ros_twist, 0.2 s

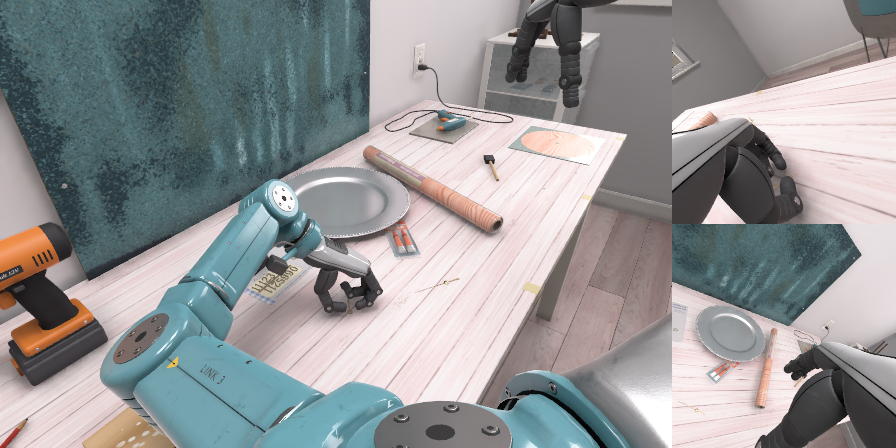R 544 -58 1102, 0 0 -100, 100 0 0, 96, tips 15 -12 123, 21 106 124, 4 106 125. L 558 190 751, -16 -3 -99, 0 100 -3, 4, tips 18 -33 106, 18 -62 108, 6 -43 74. Camera 57 296 1254, 83 -14 -54, -19 -98 -3

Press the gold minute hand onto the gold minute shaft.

right_twist: {linear: {x: 0.000, y: 0.000, z: 0.000}, angular: {x: 0.00, y: 0.00, z: 0.00}}
right_gripper: {position: 0.096}
right_thumb: {thumb_x: 0.000, thumb_y: 0.000, thumb_z: 0.000}
right_index: {index_x: 0.000, index_y: 0.000, index_z: 0.000}
right_middle: {middle_x: 0.000, middle_y: 0.000, middle_z: 0.000}
left_twist: {linear: {x: 0.000, y: 0.001, z: -0.022}, angular: {x: 0.02, y: 0.01, z: 0.00}}
left_gripper: {position: 0.004}
left_thumb: {thumb_x: 0.000, thumb_y: 0.000, thumb_z: 0.000}
left_index: {index_x: 0.000, index_y: 0.000, index_z: 0.000}
left_middle: {middle_x: 0.000, middle_y: 0.000, middle_z: 0.000}
